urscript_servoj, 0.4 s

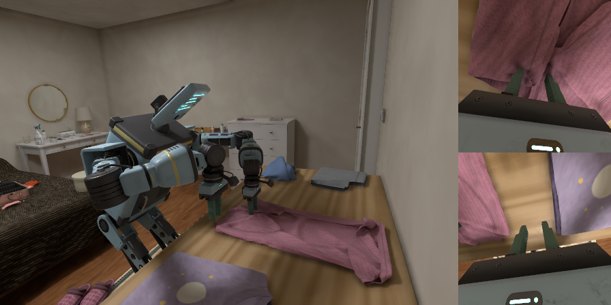R joints 128 45 -84 101 -84 99 -124, 525 -231 935, 1 0 -100, 0 -100 0, 30. L joints 123 25 -102 94 89 -80 69, 531 104 796, 1 3 -100, 0 -100 -3, 44. Torso joints 332. Base. Camera 915 -903 1333, -43 87 -24, 90 43 -4
servoj([2.2347, 0.7867, -1.4731, 1.7575, -1.4732, 1.7210, -2.1604]) # right
rq_move(186) # right
servoj([2.1539, 0.4392, -1.7801, 1.6334, 1.5609, -1.3909, 1.1980]) # left
rq_move(153) # left
set_torso([0.332])
set_base([0.000, 0.000, 0.0000])

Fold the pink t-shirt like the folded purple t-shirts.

servoj([2.2348, 0.7853, -1.4734, 1.7557, -1.4735, 1.7212, -2.1608]) # right
servoj([2.1488, 0.4730, -1.7819, 1.6542, 1.5522, -1.3840, 1.1861]) # left
rq_move(106) # left
